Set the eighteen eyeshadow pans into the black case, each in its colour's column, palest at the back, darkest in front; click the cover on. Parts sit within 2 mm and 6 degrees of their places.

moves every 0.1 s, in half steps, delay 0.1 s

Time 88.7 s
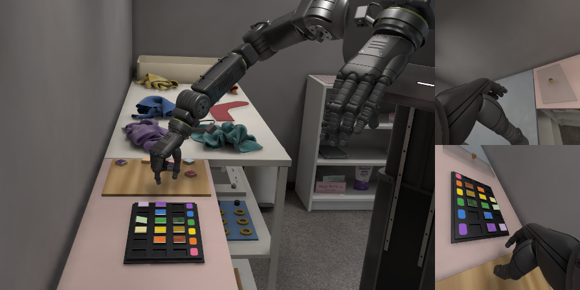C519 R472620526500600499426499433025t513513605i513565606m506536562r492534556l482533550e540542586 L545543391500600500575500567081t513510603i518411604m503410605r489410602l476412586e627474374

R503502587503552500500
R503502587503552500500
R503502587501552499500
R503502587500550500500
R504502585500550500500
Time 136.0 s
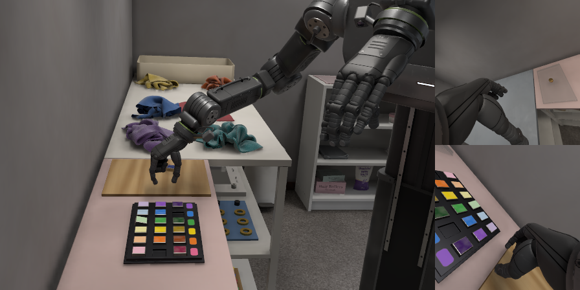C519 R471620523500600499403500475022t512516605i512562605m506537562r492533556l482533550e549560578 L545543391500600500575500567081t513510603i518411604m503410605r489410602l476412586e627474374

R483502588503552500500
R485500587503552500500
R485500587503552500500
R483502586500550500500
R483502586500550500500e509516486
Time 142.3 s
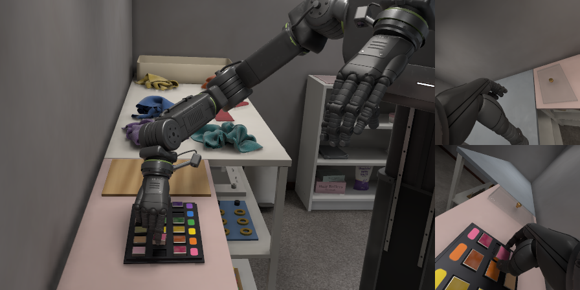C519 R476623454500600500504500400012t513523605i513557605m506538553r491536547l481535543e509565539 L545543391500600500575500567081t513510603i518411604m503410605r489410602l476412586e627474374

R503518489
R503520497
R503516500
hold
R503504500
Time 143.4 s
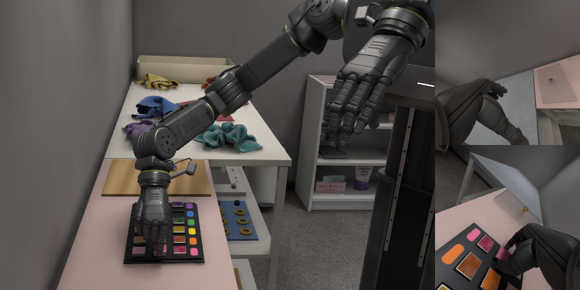C519 R477627452500600500511500401013t513522605i512557605m506538553r491536547l481535543e510567536 L545543391500600500575500567081t513510603i518411604m503410605r489410602l476412586e627474374

Rt500499500i501501500
R501490501t500499500i501502500
R501478504500502500500t500497500i500503500
R501466516499510501500t500493500i500505500m500500501r500499501l500500501
R501464531499520501500i500505500m500499505
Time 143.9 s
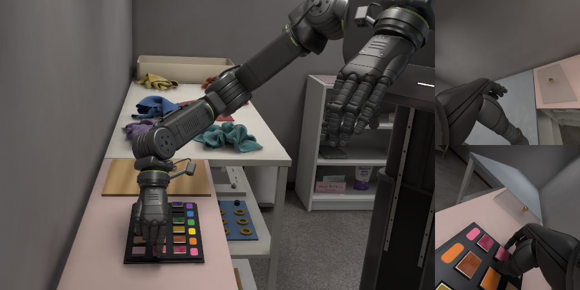C519 R476625452500600500510500401017t513519605i513560605m506538553r491536547l481535543e509566538 L545543390500600500575500567081t513510603i518411604m503410605r489410602l476412586e627474374

R500470554500530500500r500499505l501498504
R499478574500538500500m499500505r500499504l501497504
R499488591500544500500m499500505l501499504
R498492602500546500500i499500500r501499503l500500503
R498496607499548499500m500499503
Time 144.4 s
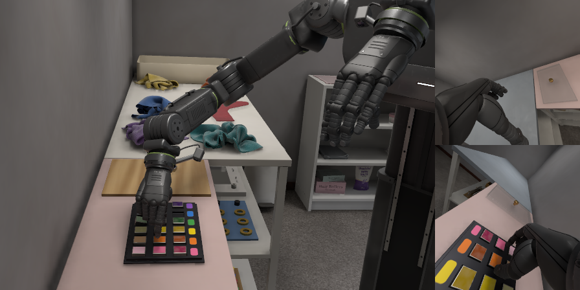C519 R476620463499600500489500401024t513514605i513564605m505537559r491534552l482533547e512561550 L545543391500600500575500566081t513510603i518411604m503410605r489410602l476412586e627474374

R499496609499548499500r500500502
R499498609500548500500r500500502l500500501
R499498609500548500500
R501498608500548500500r500500501
R499498609501548499500
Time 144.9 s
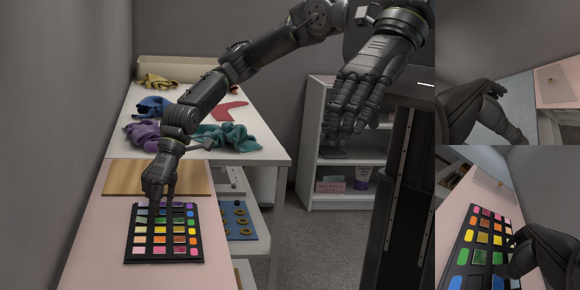C519 R475620488500600499453499412024t513514605i512565605m505536562r492533555l482533550e519548571 L545543391500600500575500566081t513510603i518411604m503410605r489410602l476412586e627474374

R498500607501550499500e558478552
R498500607503550500500
R498500610503550500500
R499500612503550500500
R497500613501550501500
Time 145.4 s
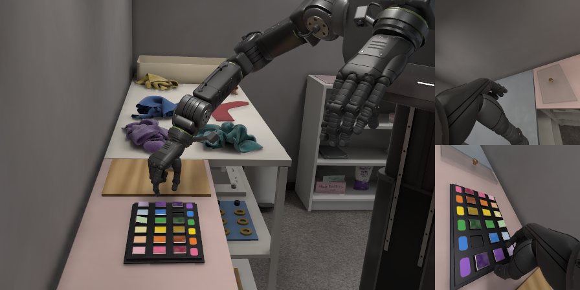C519 R474620507501600499428500431024t513514605i512565605m505536562r492533555l482533550e529545580 L545543391500600500575500566081t513510603i518411604m503410605r489410602l476412586e627474374

R497500613501550501500
R499500615503550500500
R499500615503550500500
R500502613503552500500
R499502612503552500500
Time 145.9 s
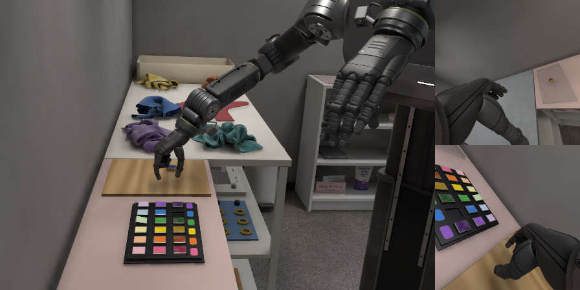C519 R473620532500600499407500463024t513514605i512565605m505536562r492533555l482533550e550548586 L545543391500600500575500567081t513510603i518411604m503410605r489410602l476412586e627474374

R499504612503552500500
R499504612503550500500e557528491
R501506605501548499500e555538483
R500508595500546500500
R502510577500540500500
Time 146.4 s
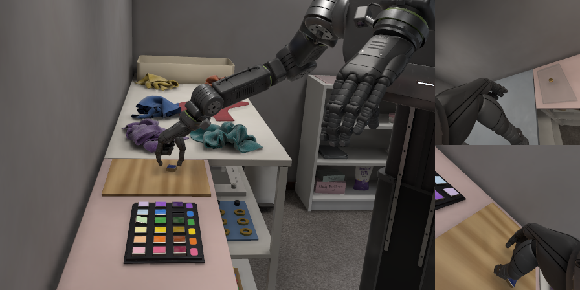C519 R471620555500600499400500497024t513514605i512565605m505536562r492533555l482533550e561553584 L545543391500600500575500567081t513510603i518411604m503410605r489410602l476412586e627474374

R503514557503534500500
R504518531501522499500
R504520516
hold
hold
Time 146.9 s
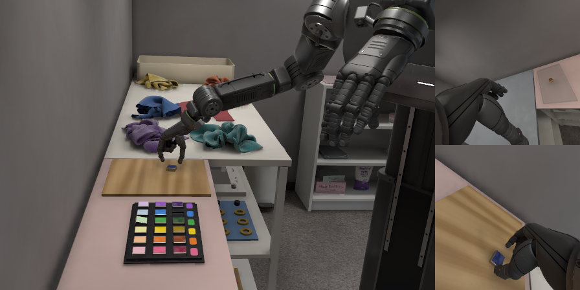C519 R471623564500600500401500515024t513514605i512565605m505536562r492533555l482533550e563558582 L545543391500600500575500567081t513510603i518411604m503410605r489410602l476412586e627474374

hold
hold
R504514499t500504500i500497500
R504524499t500506500i500495500
R504524499500502500500t500506500i500495500
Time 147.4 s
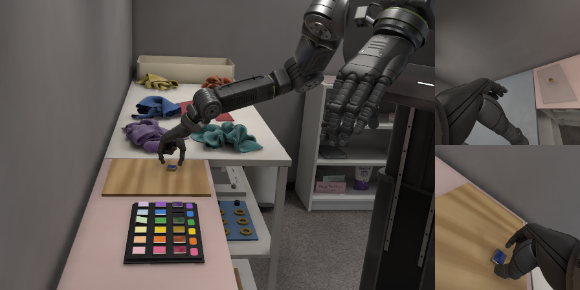C519 R472626564500600500401500516020t513517605i512562605m505536562r492533555l482533550e563559581 L545543391500600500575500567081t513510603i518411604m503410605r489410602l476412586e627474374

Rt500506500i500495500
Rt500505500i500494500
Rt500505500i500494500
Rt500502499i500498499
R503496500t500506498i501494498m500500499r500500499
R503484500t501510497i502490497m500500497r500500497l501500498
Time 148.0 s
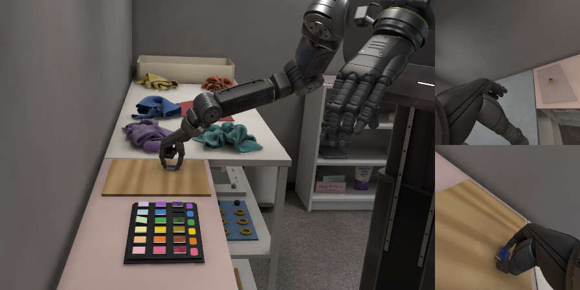C519 R472628564501600500401501517013t513522605i512558605m505536562r492533555l482533550e564560580 L545543391500600500575500567081t513510603i518411604m503410605r489410602l476412586e627474374

R501472499501498501500
R503470492501490501500i501491498m500500497
R505476482500480500500m500500497r500500498l500500498
R507484466499468501500r500500498
R509490454499462501500m500500497r500500498l500500498
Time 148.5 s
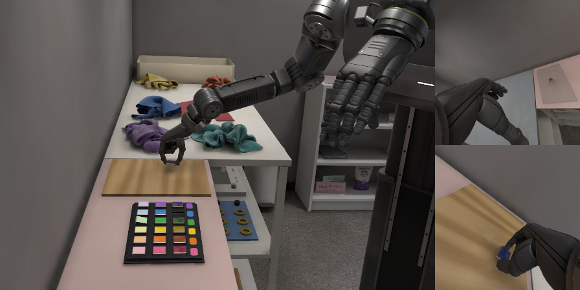C519 R472623562500600500400500510011t513523604i513557605m505536558r492533552l482533547e563556583 L545543391500600500575500567081t513510603i518411604m503410605r489410602l476412586e627474374

R510494442500456500500
R511496438500452500500t500508498m500500497r500500498l500501498e480478513
R513496434499450499500e475478512
R512496433499450499500e476484509
R513498431497452500500m500501499r500501499l500501498e471484507
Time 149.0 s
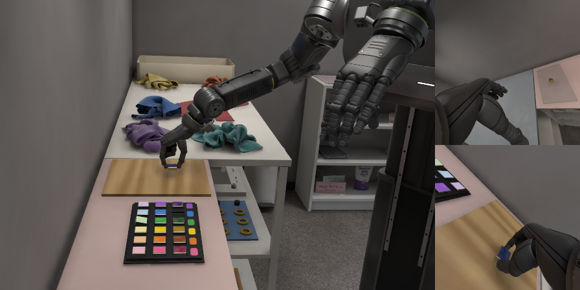C519 R474622550500600500403500478011t513523604i513557605m505536554r492533549l482534544e559551585 L545543391500600500575500567081t513510603i518411604m503410605r489410602l476412586e627474374

R512498433499452501500e464484505
R512498433499450501500e466486504
R512498433500450500500t501509498r499501499e457484504
R513498431500450500500
R513498431500450500500
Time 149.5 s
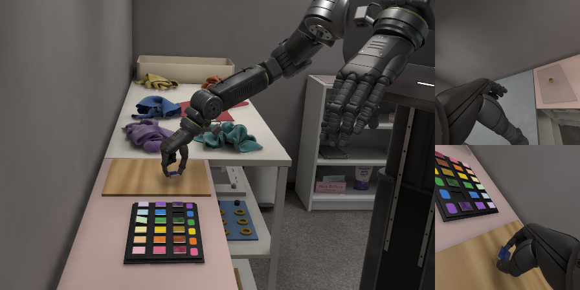C519 R476622536500600501416500445012t513523604i513557605m505537553r492535548l482535543e551548586 L545543391500600500575500567081t513510603i518411604m503410605r489410602l476412586e627474374

R513498431499450499500
R512498433499452499500
R512498433499452499500
R512498433500450500500
R513498431499450499500
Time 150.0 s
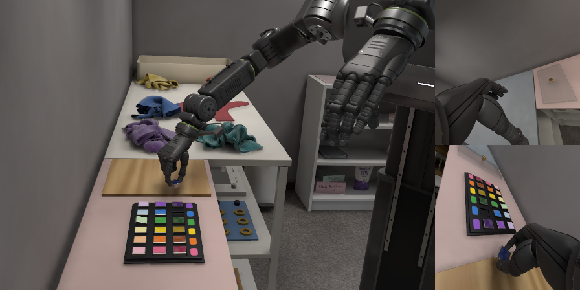C519 R478622522500600501440500420012t513523604i513557605m505537553r491535547l482535543e535540585 L545543391500600500575500567081t513510603i518411604m503410605r489410602l476412586e627474374

R513498431497450500500
R512496433499452501500
R512496433500452500500e448504466
R512496433500452500500
R512496433499450499500
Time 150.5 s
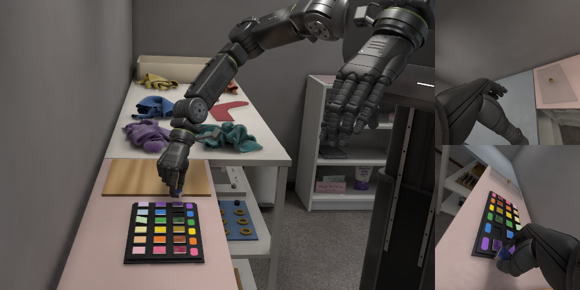C519 R480623508500600501472501404012t513523604i513557605m505537553r491535547l482535543e521538578 L545543391500600500575500567081t513510603i518411604m503410605r489410602l476412586e627474374

R512498435499452499500
R511496441499454499500
R509498451499460501500
R507498464499466501500
R505508479499478501500
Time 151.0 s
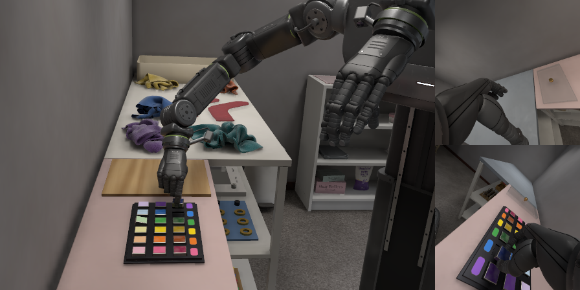C519 R482623496500600500504500400012t513523604i513557605m505537553r491535547l482535543e519547572 L545543391500600500575500567081t513510603i518411604m503410605r489410602l476412586e627474374

R505518490
R503520497
R503516500
R503508500500500500500
R503504500
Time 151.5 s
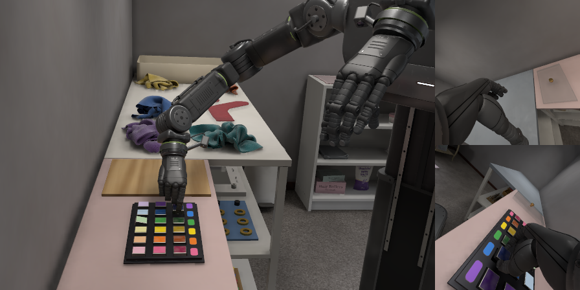C519 R483626494500600500511500401012t513523604i513557605m505537553r491535547l482535543e519551569 L545543391500600500575500567081t513510603i518411604m503410605r489410602l476412586e627474374

hold
hold
hold
R501502501t501504499i501496499
R503504503t500501500i500499500
R503504503t500499500i500501500
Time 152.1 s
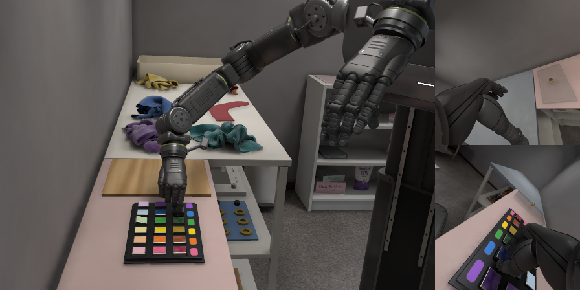C519 R483627494500600500511500401013t513522604i513558605m505537553r491535547l482535543e519552569 L545543391500600500575500567081t513510603i518411604m503410605r489410602l476412586e627474374

R503500503t500498500i500502500
R501488501t500498500i500502500
R503476500t500497500i500503500
R503464494t500494500i500505500m500499503r500499503l500499503
R502460487m500500505
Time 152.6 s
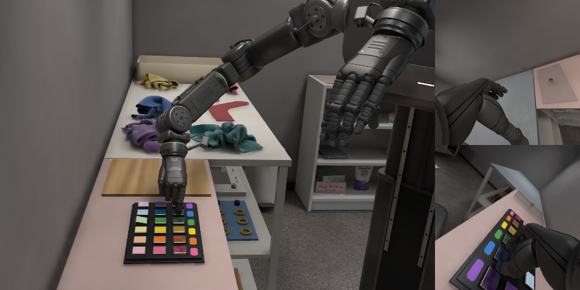C519 R483625494500600500511500401018t513519605i513561605m505537553r491535548l482535543e519551570 L545543391500600500575500567081t513510603i518411604m503410605r489410602l476412586e627474374

R501464480t500496500m500500505l500499505
R501472477m500500505r500500504
R502482482m500500504r500500504
Rm500500503l500500501
Rm500500502r500500502l501500501
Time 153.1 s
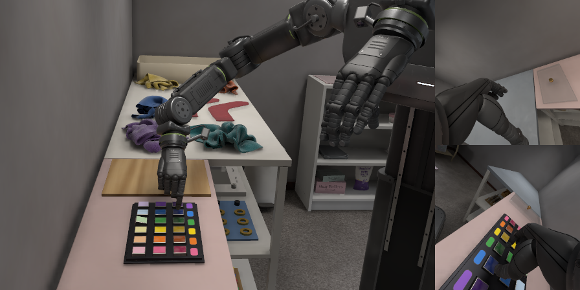C519 R483619490500600500511500401024t513514605i513564605m505537561r491534554l481534548e517548570 L545543391500600500575500567081t513510603i518411604m503410605r489410602l476412586e627474374

hold
Rr500500501
Rl500499501
R485502498
R454506494
R417512489
R387516486
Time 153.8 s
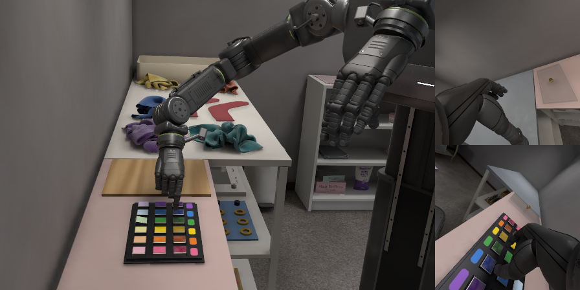C519 R478620490500600500511500401024t513514605i513564605m505537562r491534555l482533550e516552566 L545543391500600500575500567081t513510603i518411604m503410605r489410602l476412586e627474374

R380516484
R393512484
R424512488
R458514492
R483514499
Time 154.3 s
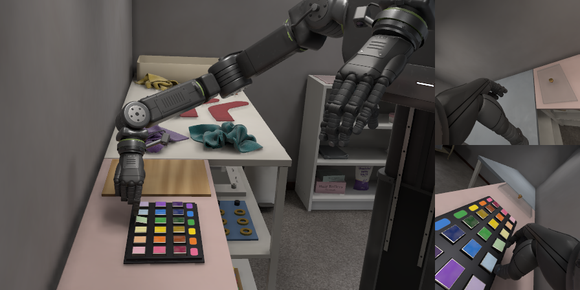C519 R458623487501600499511499401024t513514605i513564605m505537562r491534555l482533550e510559552 L544543391500600500575500567081t513510603i518411604m503410605r489410602l476412586e627474374

R496512501
R504506502
R511502501
R517500501
R518498502
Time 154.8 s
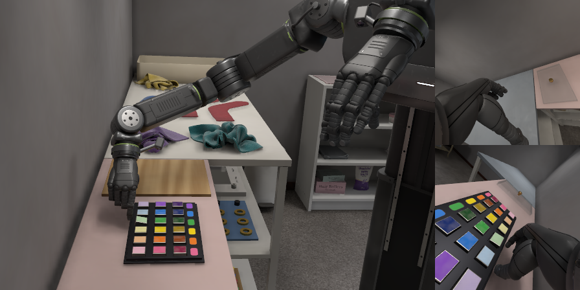C519 R457625487500600500511500401024t513514605i513564605m505537562r491534555l482533550e510560549 L545543391500600500575500567081t513510603i518411604m503410605r489410602l476412586e627474374

R521498502
R520498504
R517494501
R511486501
R506482500
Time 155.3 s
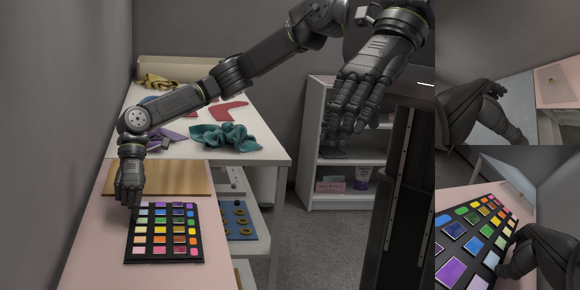C519 R460625487500600500511500401024t513514605i513564605m505537562r491534555l482533550e511560552 L545543391500600500575500567081t513510603i518411604m503410605r489410602l476412586e627474374

R504486502
hold
hold
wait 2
Rt500497501i500504501m500500504
Rt500490501i502512501m499503518
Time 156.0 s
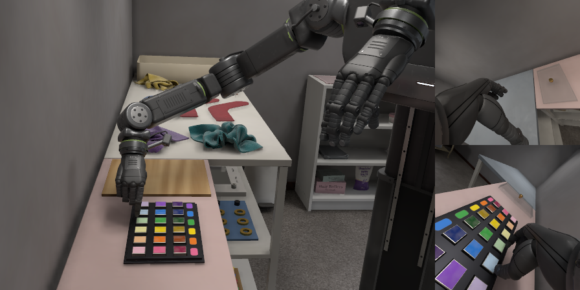C519 R460623487500600500511500401024t513514605i513564605m505537562r491534555l482533550e511559553 L545543391500600500575500567081t513510603i518411604m503410605r489410602l476412586e627474374

Rt500482500i504518500m499521535
Rt500480498i506516499m500541536
Rt500485498i502513498m501548523
Ri503507498m501531507
Rt500497499m501516500
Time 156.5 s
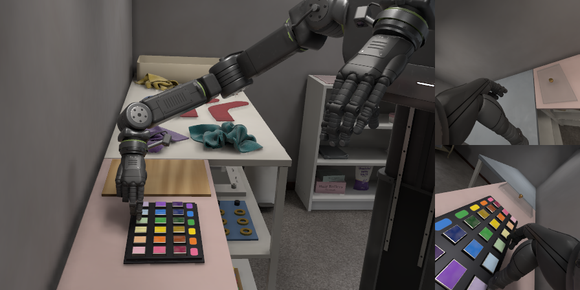C519 R460623487500600500511500401080t513491604i518587605m505580606r491534555l482533550e511559553 L545543391500600500575500567081t513510603i518411604m503410605r489410602l476412586e627474374

hold
hold
hold
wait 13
R505474482500508500500t500505501i500496501m500498500
R509454462500516500500t500512501i500488501m500492500
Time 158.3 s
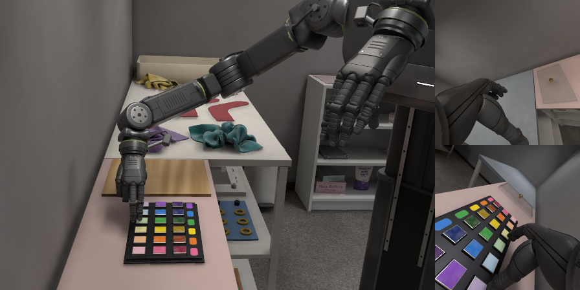C519 R460623487500600500511500401081t513490603i520589604m506589605r491534555l482533550e511559553 L545543391500600500575500567081t513510603i518411604m503410605r489410602l476412586e627474374

R517450433500526500500t500516501i500484501m500487500
R523460409500532500500t500513500i500487500m500487500
R527476387500536500500t500506500i500495500m500488500
R529484374499538501500t500506500i500495500m500495500
R530490367499538501500i500496500m500495500
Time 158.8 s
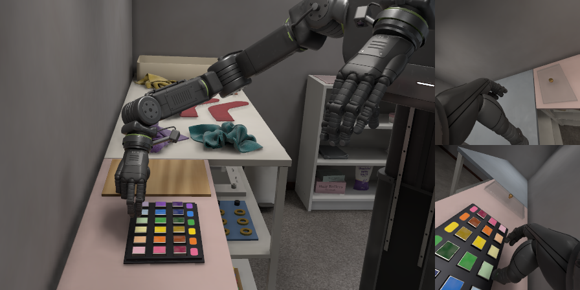C519 R464616471500600501491501400053t513507604i519572605m506572605r491534555l482533550e510560549 L545543391500600500575500567081t513510603i518411604m503410605r489410602l476412586e627474374

R530492364499540501500t500504500i500499500m500499500
R530494364499540501500t500508500i500497500m500497500r500500499l501500499
R530496364499540501500t500501500i500499500m500499500r500500501l501500500
R530496364499540501500t500504500i500496500m500497500r500500499
R530498364499540501500t500497500i501500500m500499500r500500501l500500501
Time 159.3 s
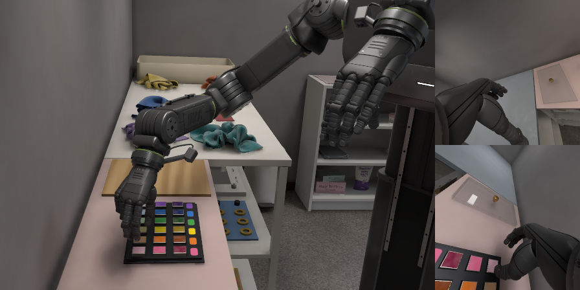C519 R470615443501600501464501407042t513514604i519568605m506569605r491534555l482533550e511570529 L545543391500600500575500567081t513510603i518411604m503410605r489410602l476412586e627474374

R533498364499540501500
R533498364499540501500i500501500
R532500366500540503500
R530500367501540501500
R530502375501538501500
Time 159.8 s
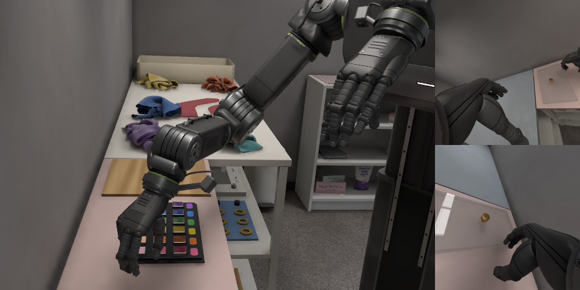C519 R475615418501600500441500419044t513511604i520567605m506568605r492534556l482533550e516574507 L545543390500600500575500567081t513510603i518411604m503410605r489410602l476412586e627474374

R529504387501536501500
R524506411500532503500
R519510434500526503500
R512514462499518501500
R506514483
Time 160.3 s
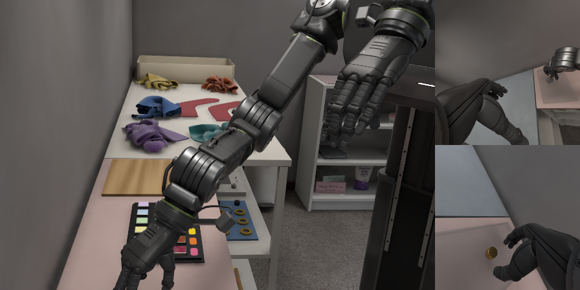C519 R480616396500600500423500436044t513511604i520567605m506568605r492534556l482533550e524569482 L545543390500600500575500567081t513510603i518411604m503410605r489410602l476412586e627474374

R503510497
hold
hold
hold
hold
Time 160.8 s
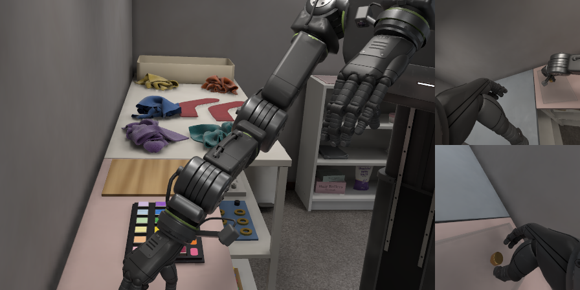C519 R481618393500600500420500440044t513511604i520567605m506568605r492534556l482533550e525568479 L545543390500600500575500567081t513510603i518411604m503410605r489410602l476412586e627474374

hold
hold
R501500504
hold
R501498504
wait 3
R503518503t500505500i500495500m500495500
R507536502
R507542502t500505500i500495500m500495500
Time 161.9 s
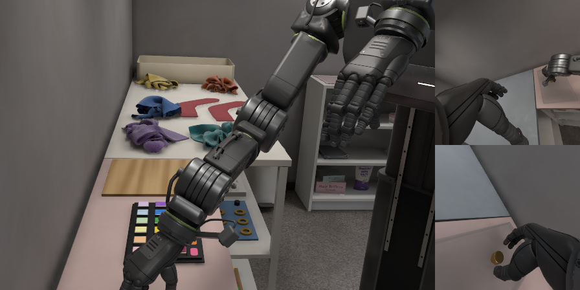C519 R481621394500600500420500440037t513514604i520564605m505564605r492534556l482533550e526569479 L545543390500600500575500567081t513510603i518411604m503410605r489410602l476412586e627474374

R506536503t500504500i500495500m500495500
R503522503t500504500i500495500m500495500
Rt500504500i500495500m500495500
Rt500504500i500495500m500495500
Rt500504500i500495500m500495500
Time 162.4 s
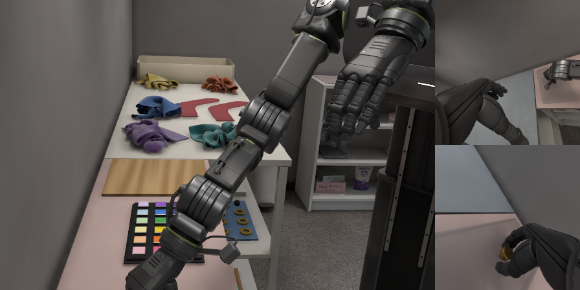C519 R482625394500600500420500439025t513520605i520556605m505557605r492534556l482533550e527569478 L545543390500600500575500567081t513510603i518411604m503410605r489410602l476412586e627474374

Rt500505500i500495500m500495500
Rt500505500i500495500m500495500
Rt500505500i500501500m500499500
Rt500506500i500501500
Rt500504499i500496499m500497499r500500499
Rt500507498i499492498m500494498r500500498l500500498
